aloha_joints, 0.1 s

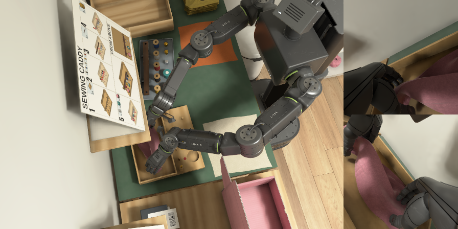R joints 83 -9 -93 35 -116 50 -140, 695 85 24, 3 1 -100, 97 24 4, 29, tips 12 19 104, 17 60 105, 3 60 105, -11 61 102, -24 63 92. L joints 96 29 -117 65 65 -54 76, 705 243 29, 4 2 -100, -91 -41 -4, 51, tips 12 -8 105, 18 -71 106, 3 -71 106, -10 -72 103, -24 -74 92. Torso joints 613. Base. Camera 674 594 1458, -7 -35 -93, -95 30 -4
[1.682, 0.505, -2.041, 1.139, 1.129, -0.946, 1.334, 0.63, 0.012, -0.008, 0.105, 0.018, -0.071, 0.106, 0.003, -0.071, 0.106, -0.010, -0.072, 0.103, -0.024, -0.074, 0.092, 1.452, -0.159, -1.631, 0.604, -2.027, 0.880, -2.442, 0.36, 0.012, 0.019, 0.104, 0.017, 0.060, 0.105, 0.003, 0.060, 0.105, -0.011, 0.061, 0.102, -0.024, 0.063, 0.092, 0.613, 0.000, 0.000, 0.000]

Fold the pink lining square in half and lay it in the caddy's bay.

[1.708, 0.500, -2.041, 1.163, 1.107, -1.000, 1.397, 0.71, 0.012, -0.004, 0.105, 0.018, -0.074, 0.105, 0.003, -0.074, 0.106, -0.010, -0.075, 0.102, -0.023, -0.076, 0.091, 1.452, -0.159, -1.631, 0.605, -2.027, 0.881, -2.442, 0.35, 0.012, 0.018, 0.104, 0.017, 0.060, 0.105, 0.003, 0.060, 0.105, -0.011, 0.061, 0.102, -0.023, 0.062, 0.092, 0.613, 0.000, 0.000, 0.000]
